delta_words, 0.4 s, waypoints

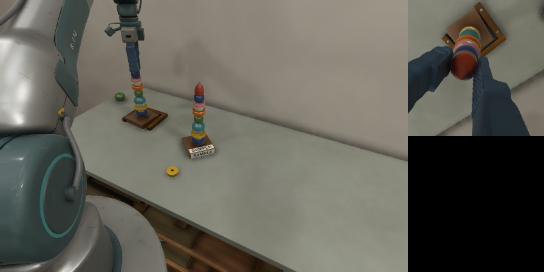R -252 333 879, 0 100 0, -11 0 99, 30. Base. Camera 1352, 2 60 80, 100 -4 0

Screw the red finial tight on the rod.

R right 9 near 2 cw 47 close 9 B500500500
